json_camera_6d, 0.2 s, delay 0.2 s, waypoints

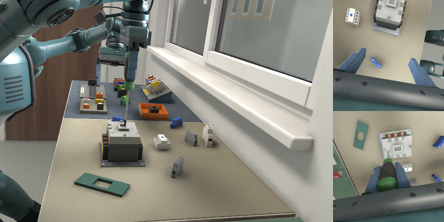R -97 -100 776, -12 95 30, -34 -32 88, 29. L -176 -92 1001, 0 99 -17, -96 -5 -26, 96. Base. Camera 402, 12 -95 -29
{"right": {"position": [-0.097, -0.100, 0.776], "rotation": [-0.933, -0.009, -0.360, -0.338, -0.322, 0.884], "gripper": 0.029}, "left": {"position": [-0.176, -0.092, 1.001], "rotation": [0.269, -0.160, -0.950, -0.963, -0.048, -0.265], "gripper": 0.096}, "base": [0.000, 0.000, 0.000]}

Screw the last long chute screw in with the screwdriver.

{"right": {"position": [-0.104, -0.110, 0.801], "rotation": [-0.326, 0.248, -0.912, -0.938, -0.207, 0.279], "gripper": 0.000}, "left": {"position": [-0.176, -0.091, 1.001], "rotation": [0.270, -0.156, -0.950, -0.963, -0.050, -0.266], "gripper": 0.096}, "base": [0.000, 0.000, 0.000]}
